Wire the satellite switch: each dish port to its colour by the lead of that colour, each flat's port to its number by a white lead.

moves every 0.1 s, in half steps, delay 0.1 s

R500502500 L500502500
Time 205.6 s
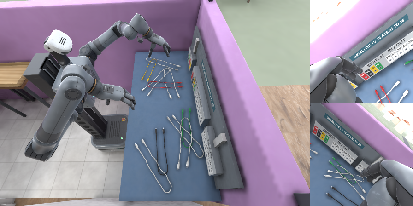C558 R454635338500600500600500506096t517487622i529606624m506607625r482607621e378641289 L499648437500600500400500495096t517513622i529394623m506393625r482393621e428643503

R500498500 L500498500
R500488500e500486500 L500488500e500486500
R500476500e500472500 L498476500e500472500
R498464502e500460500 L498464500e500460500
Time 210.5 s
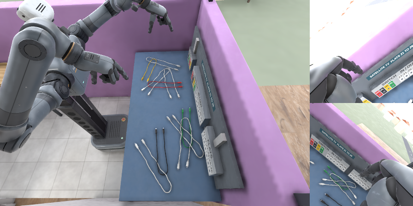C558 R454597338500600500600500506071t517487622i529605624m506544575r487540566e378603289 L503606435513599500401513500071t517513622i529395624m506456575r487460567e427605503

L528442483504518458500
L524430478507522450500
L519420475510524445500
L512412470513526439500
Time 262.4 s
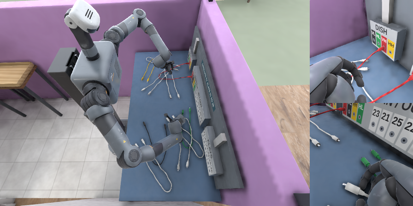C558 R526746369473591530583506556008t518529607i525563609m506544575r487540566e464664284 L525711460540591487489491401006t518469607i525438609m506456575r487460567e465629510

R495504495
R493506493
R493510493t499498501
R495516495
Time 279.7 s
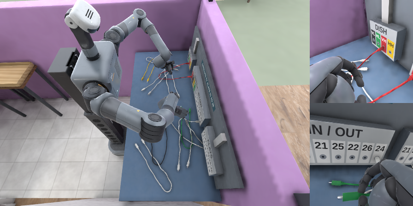C558 R536726375513591539589507455000t516536607i524553609m506545563r486543556e491625303 L525711460539591487489491401006t518469607i525438609m506456575r487460567e465629510

R489444473t503508497
R489444472500498502500
R489444472500498502500t502506498i499493496
R489444470500498500500t502507497m500500501
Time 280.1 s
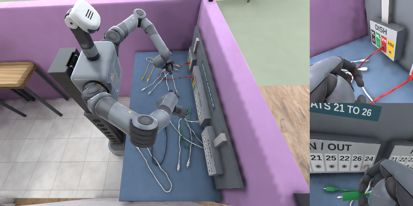C558 R534713368512591539590507456000t516536607i524553609m506545563r486543556e485614295 L525711460539591487489491401006t518469607i525438609m506456575r487460567e465629510

R489444470500498500500
R489446470
R489444470500498500500
R487444471e443468467
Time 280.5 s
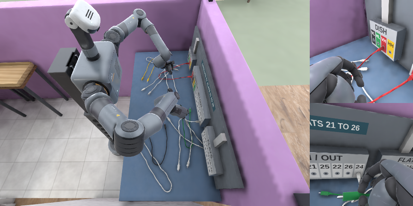C558 R531701362512591539590507457000t516536607i524553609m506545564r486543556e474607287 L525711460539591487489491401006t518469607i525438609m506456575r487460567e465629510

R487444471500498502500e442470471
R489446470500498502500
R491444470
R489444470502498500500
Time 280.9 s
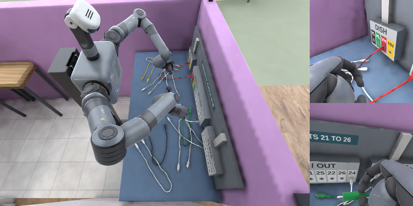C558 R529688355511591539591507458000t516536607i524553609m506545564r486543556e462601280 L525711460539591487489491401006t518469607i525438609m506456575r487460567e465629510

R489444470
R491444470
R491444470500498502500
R491444472
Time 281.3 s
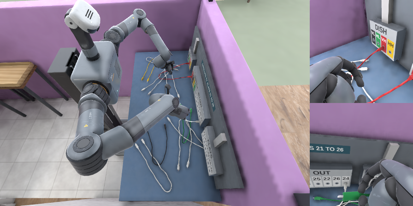C558 R527675349511591540591507459000t516536607i524553609m506545564r486543556e448601274 L525711460539591487489491401006t518469607i525438609m506456575r487460567e465629510

R491444472
R491444472i500492495
R491442470t503509496i499490494
R491442470500498500500t503511495i499489493
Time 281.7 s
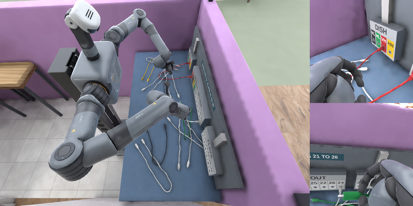C558 R526663342510591540591507459000t516536607i524553609m506545564r486543556e436604271 L525711460539591487489491401006t518469607i525438609m506456575r487460567e465629510

R491442472t503512494i499488492
R493444472t504514493i499487491
R493444472t504515493i499486491
R493442472
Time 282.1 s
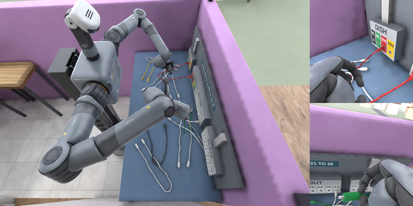C558 R524650336510591540591507460000t515537607i524552609m506545564r486543556e428607269 L525711460539591487489491401006t518469607i525438609m506456575r487460567e465629510

R493442472
R493442472502500500500
R493444472
R493444472e496508499
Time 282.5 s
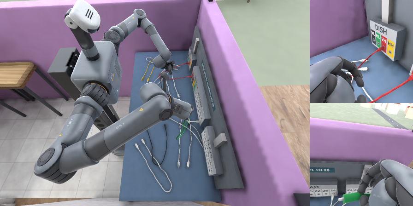C558 R523637330510591540591507460000t514538607i524552609m506545564r486543556e423609269 L525711460539591487489491401006t518469607i525438609m506456575r487460567e465629510

R493442472e500508498
R493442472t505512494i499488492
R493444470t504507497i499492495m500500499
R493442472t504506498i499493496
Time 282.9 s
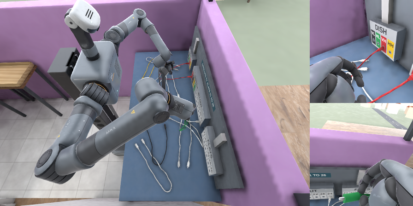C558 R522624324510591540591507460000t514538607i524552609m506545564r486543556e422610269 L525711460539591487489491401006t518469607i525438609m506456575r487460567e465629510

R493442472t504508497i499492495
R493442472500498500500t504510496i499490494
R495446475t505512495i499489493m500500501
R496458479t505513493i499487491
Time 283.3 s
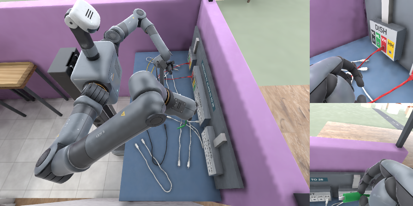C558 R520611318510591540591507460000t514537607i524552609m506545563r486543556e423609269 L525711460539591487489491401006t518469607i525438609m506456575r487460567e465629510

R497472485t505514492i499486490
Rt505515492i499485490
R500498500
Rt504510495i499490493m500500499
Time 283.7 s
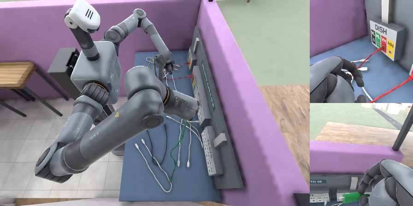C558 R520605315510591540591507460000t514538607i524552609m506545564r486543556e424608269 L525711460539591487489491401006t518469607i525438609m506456575r487460567e465629510

Rt504507497i499493496
hold
B499500500
B491500500
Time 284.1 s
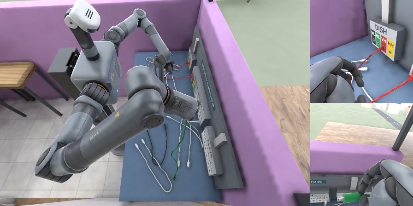C558 R520605315510591540591507460000t514537607i524552610m506545563r486543556e424607269 L525711460539591487489491401006t518469607i525438609m506456575r487460567e465629510

B477500500
B461500500
B450500500
B446500500
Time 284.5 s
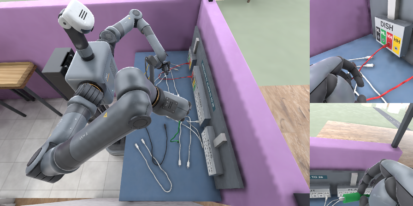C558 R510606315509591540591508460000t514537607i524552610m506545563r486543556e415607269 L515712460539591487489491401006t518469607i525438609m506456575r487460567e456629509

B449500500
B457500500
B470500501
B486500501
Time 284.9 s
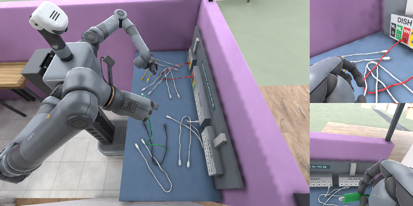C558 R486605315511591540591507460000t514537607i524552610m506545563r486543556e394607269 L491710459540591487489491401006t518469607i525438609m506456575r487460567e435629509

hold
hold
hold
hold
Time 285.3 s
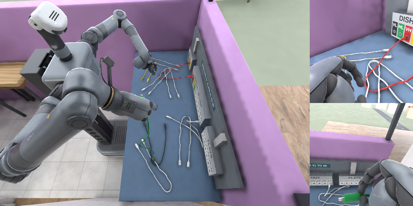C558 R487606315510591540592507460000t514537607i524552610m506545563r486543556e390607269 L491711460539591487489491401006t518469607i525438609m506456575r487460567e431629509

hold
hold
L500502500
hold
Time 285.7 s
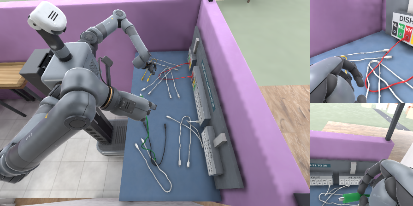C558 R485605315510591540592507460000t514537607i524552610m506545563r486543556e390607269 L490711460540591487489491401006t518469607i525438609m506456575r487460567e431629509

hold
hold
hold
hold
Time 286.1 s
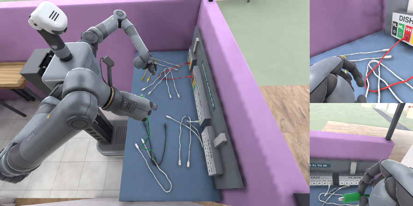C558 R486606315510591540592507460000t514537607i524552610m506545563r486543556e390607269 L491711460539591487489491401006t518469607i525438609m506456575r487460567e431629509

hold
hold
hold
hold
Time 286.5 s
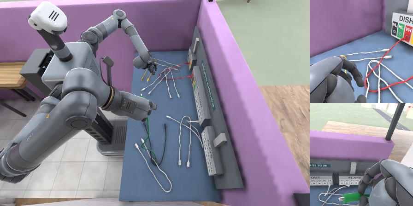C558 R486606315510591540592507460000t514537607i524552610m506545563r486543556e390607269 L491711460539591487489491401006t518469607i525438609m506456575r487460567e431629509

hold
R500504502
R499516514498500500500
R500532531496502501500
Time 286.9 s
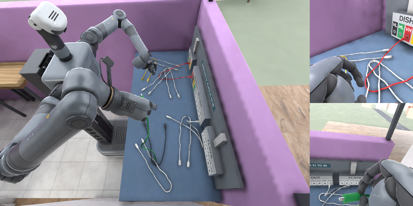C558 R486606316510591540592507460000t514537607i524552610m506545563r486543556e390607269 L490711460540591488489491401006t518469607i525438609m506456575r487460567e431629509

R500554553492502501500
R501572571490504500500
R500578579487504502500
R500580579487504502500m500500501
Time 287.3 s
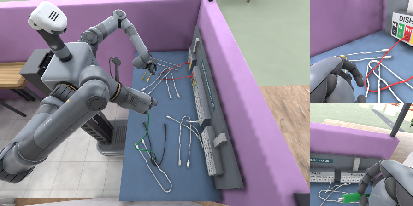C558 R486618327511593534591505458000t514537607i524552610m506545563r486543556e391607269 L490711459539591488489491401006t518469607i525438609m506456575r487460567e431629509

R500580579487504502500t504509496i499491494
R500578577489504502500
R500580577490504500500t504508497i499492495
R498582577490504500500e570458529
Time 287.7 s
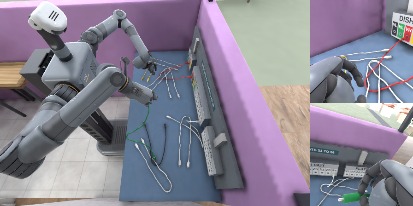C558 R485636344510596525589503455000t514537607i524552609m506545564r486543556e401600272 L491711460540591488489491401006t518469607i525438609m506456575r487460567e431629509

R497584573494504501500e574458538
R495586570494504501500t505510495i499490493e579462543
R490592565496504499500t505512494i499489492e584472552
R489592561498506500500t505513493i499488491e585480558
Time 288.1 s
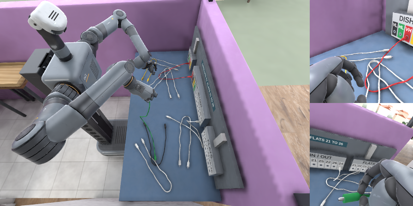C558 R484654359510598520588501453000t514537607i524552609m506545564r486543556e418592280 L490711460540591488489491401006t518469607i525438609m506456575r487460567e431629509

R485594556500506500500t505514493i499486491e586490563
R484598552502506498500t506516492i499485490e585502567
R481600547507508497500e581514566
R478602543509508498500e577526567
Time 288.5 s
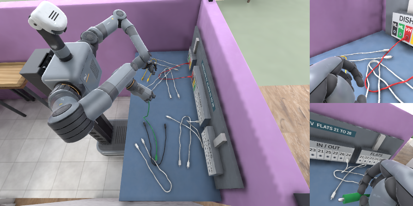C558 R480675371511597520586501449000t514538607i524551609m506545564r486543556e436590293 L491711460540591488489491401006t518469607i525438609m506456575r487460567e431629509

R473604536509508498500
R472604529511508496500
R473604527513508494500
R473604527513508496500
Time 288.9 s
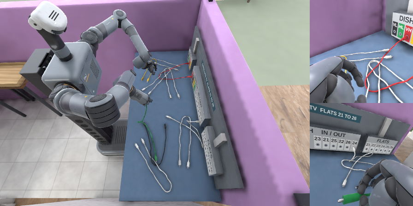C558 R475697379514595527583503444000t514538607i524552609m506545564r486543556e453598307 L491711460539591487489491401006t518469607i525438609m506456575r487460567e431629509

R473606527511508496500
R475606528511508496500
R478606531509506496500
R484606534507504497500
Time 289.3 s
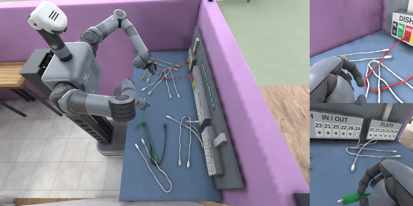C558 R469719386518592534580506440000t514538607i524552609m506545564r486543556e463617319 L491711460539591488489491401006t518469607i525438609m506456575r487460567e431629509

R491600535
R499592536502502498500
R503572541
R503552541500500500500
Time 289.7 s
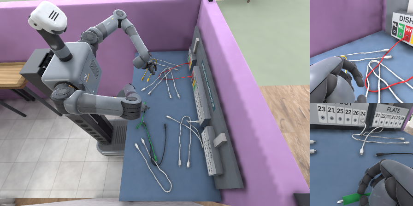C558 R468739394520591536579507439000t514538607i524552609m506545564r486543556e466636331 L491711460539591488489491401006t518469607i525438609m506456575r487460567e431629509

R501534527
R500522510t505514493i499487491
R500512502t505512494i499488492
Rt505508497i500492495m500500499
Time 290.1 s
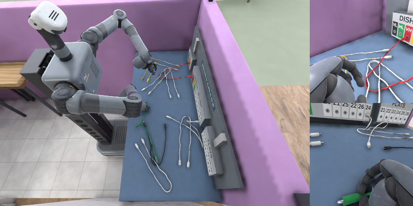C558 R468746399520591536579507439000t514538607i524551609m506545564r486543556e465644337 L491711460539591487489491401006t518469607i525438609m506456575r487460567e431629509

Rt505507497
hold
hold
R500500500t504503498i500498497m500499503r500499503
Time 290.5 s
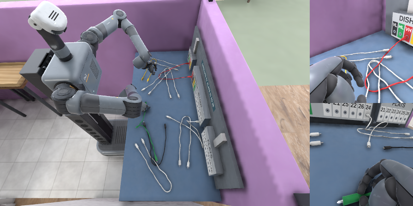C558 R468746399520591536579507439000t514537607i524552610m506545563r486543556e465644337 L491711460539591487489491401006t518469607i525438609m506456575r487460567e431629509

R500498500t504494500i501509499m500499506r500499505
R500496500t503488501i502516499m500499510r500498508
R500496500t502486502i502516500m500501507
R500496500t500491501i501509500m500500506r500499505
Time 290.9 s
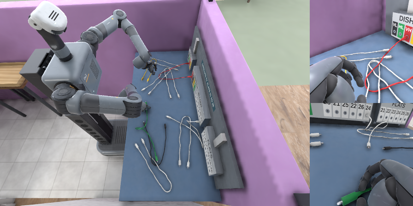C558 R468745399520591536579507439008t517529608i525564608m506544571r487541563e465644337 L491711460539591487489491401006t518469607i525438609m506456575r487460567e431629509

R500492500t500497499r500499503
R500472500
R500452500r500500501
R500446500
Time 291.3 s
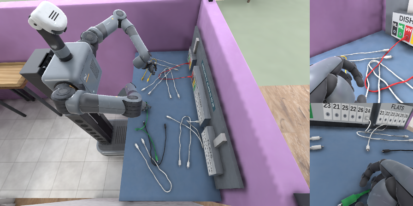C558 R468740399520591536579507439017t517523608i526569608m506544575r487540566e466641336 L491711460539591487489491401006t518469607i525438609m506456575r487460567e431629509

R498452500
R498472502
hold
hold
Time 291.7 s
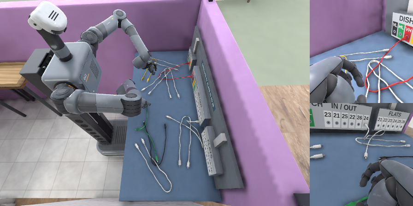C558 R468732399520591536579507439016t517523608i526569608m506544575r487540567e466634334 L490711460540591487489491401006t518469607i525438609m506456575r487460567e431629509

R502502500
R503502496
R512496478500502500500t500504499i500497499m500500499r500500499
R525490454t500501500i500499500m500499500r500499500
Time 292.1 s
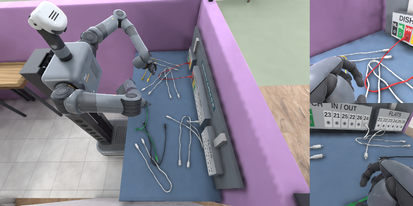C558 R468732398520591536579507439016t517524608i526569608m506544575r487540567e466634334 L491711460539591487489491401006t518469607i525438609m506456575r487460567e431629509

R539490430498506502500t501505499i500496499m500500499r500500499
R547492413495508503500t500499500i500500501m500500501r500500501
R550494408495510503500i500501501
R552494406496510501500
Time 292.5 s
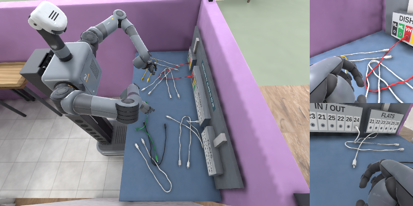C558 R477729383520592533576506435012t518526607i526567608m506544575r487540567e465627322 L491711460539591487489491401006t518469607i525438609m506456575r487460567e431629509

R552496408496508501500
R552496408496508501500
R552496406496508501500e471468450
R552498406495510503500
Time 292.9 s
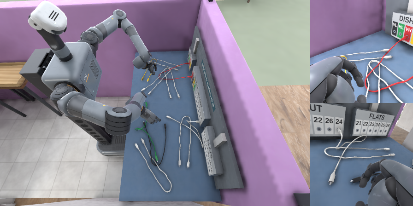C558 R489728362521593529571505430014t517525607i526568609m506544575r487540567e459620308 L491711460540591487489491401006t518469607i525438609m506456575r487460567e431629509

R550500408495510503500
R550500408496508501500
R550500408496508501500
R552500408495508503500
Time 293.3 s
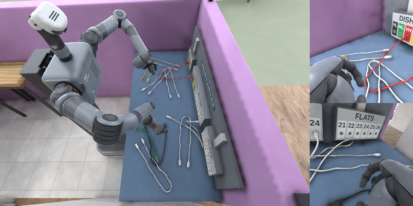C558 R500728343521595525567504426015t517525607i526568609m506544575r487540567e453615298 L491711460539591487489491401006t518469607i525438609m506456575r487460567e431629509

R552500408495508503500e480488478
R552502408496510501500e486494485
R552502408496510501500e485498483
R550504408495508503500e480514474
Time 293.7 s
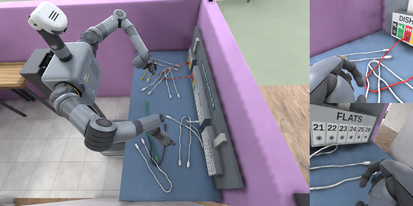C558 R511728323521596520561503421015t517525607i526568609m506544575r487540567e448613293 L491711460540591487489491401006t518469607i525438609m506456575r487460567e431629509

R550504408495508503500e484518477
R548506405495510503500
R550508408496510501500
R549510409498508502500
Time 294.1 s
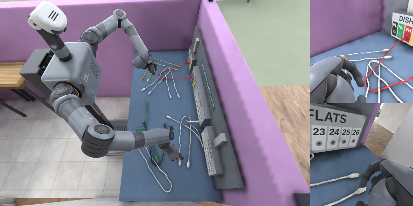C558 R523729302520597515556502417015t517525607i526568609m506544575r487540567e446616289 L490711459540591488489491401006t518469607i525438609m506456575r487460567e431629509

R549514411497508504500
R549518413495508503500
R537524432496506501500
R525526454498504500500
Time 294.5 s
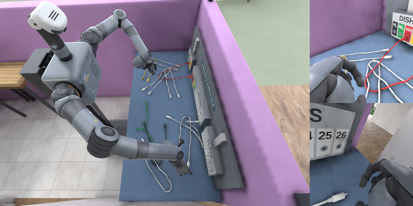C558 R533732284519598512551501414015t517525607i526568609m506544575r487540567e447623289 L491711460539591487489491401006t518469607i525438609m506456575r487460567e431629509

R512518478
hold
hold
hold
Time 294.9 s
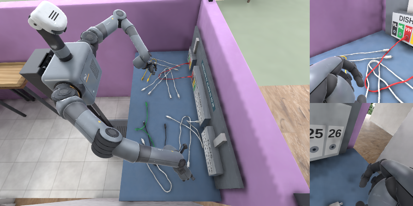C558 R536735279519598511550500414015t517525607i526568609m506544575r487540567e449629291 L491711460539591487489491401006t518469607i525438609m506456575r487460567e431629509

R507508518
R514516535
R519524542
R517530540
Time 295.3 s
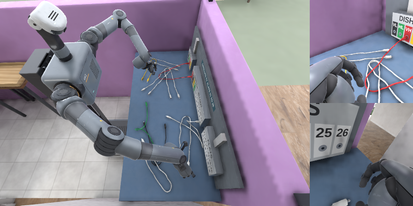C558 R538737284519598511550500414015t517525607i526568609m506544575r487540567e450630293 L490711459540591488489491401006t518469607i525438609m506456575r487460567e431629509

R514538533
R510540522
R504536511500498500500
R503522505
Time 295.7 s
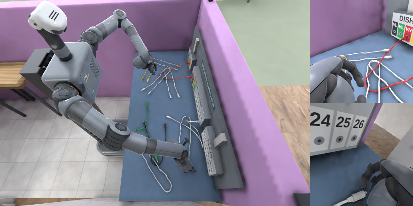C558 R540744291519598511550500414015t517525607i526568609m506544575r487540567e454636298 L491711460539591487489491401006t518469607i525438609m506456575r487460567e431629509

R500510500
R500504500
hold
hold
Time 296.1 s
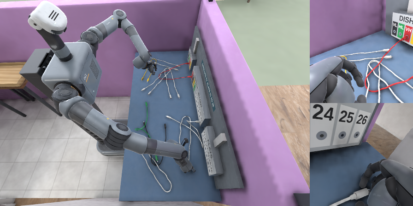C558 R540746291519598511551500414015t517525607i526568609m506544575r487540567e455639299 L491711460540591487489491401006t518469607i525438609m506456575r487460567e431629509

R500504500t500502501i500497500
R500506500t500504501i500495500
Rt500504500i500495500
Rt500503500i500495500
Rt500502500i500495500
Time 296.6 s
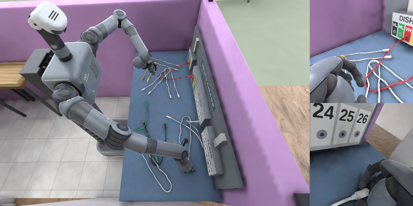C558 R540747291519598511551500414009t517528608i525564609m506544575r487540567e455639300 L491711460539591487489491401006t518469607i525438609m506456575r487460567e431629509

Rt500502500i500495500
Rt500499500i500499500
Rt501503498i500496497m500500498r500500498
Rt501510495i499491494m500500497r500500497
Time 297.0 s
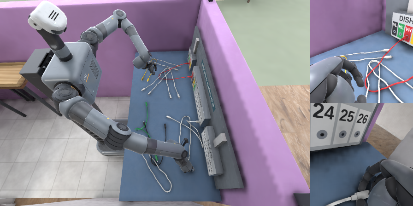C558 R540747291519598511551500414006t517529608i525559609m506544575r487540567e455639300 L491711460539591487489491401006t518469607i525438609m506456575r487460567e431629509

Rt502514494i499488493m500500497r500500497
Rm500500497r500500497
Rt501509497i499491496m500500497r500500497
Rt501504499i500495499m500500497r500500497
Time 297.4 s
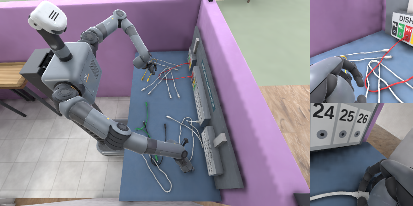C558 R540747291519598511551500414001t517533606i525557607m506544572r487540564e455639300 L491711460539591487489491401006t518469607i525438609m506456575r487460567e431629509

R500500500m500500497r500500497
R498480500m500500497r500500497
R495456503t501507498i499493497m500500497
R474440520500494500500m500500497r500501498
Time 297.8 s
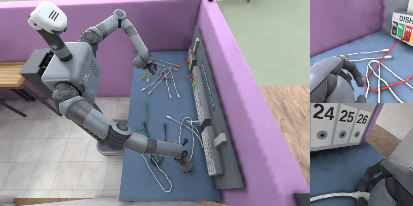C558 R540745291519598511551500414001t517533607i525556609m506544568r487540560e455638299 L491711460539591487489491401006t518469607i525438609m506456575r487460567e431629509

R449444535500486500500
R424468539500478500500t502508497i500492496m500501498r500501498
R411498532500474502500t502509496i499491495m500501498r500501499e454458453
R414524502500480502500t502511495i499490494r500501499
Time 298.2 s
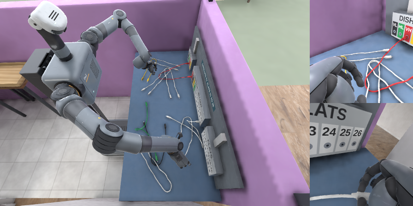C558 R530734297518598513559500419001t517533607i525556609m506544565r487541558e450623292 L491711460539591487489491401006t518469607i525438609m506456575r487460567e431629509

R430538471500486500500t503512495i499489493r500501499
R453544457t503511495
R471544458t502506497i499493496
R489534473t502507497
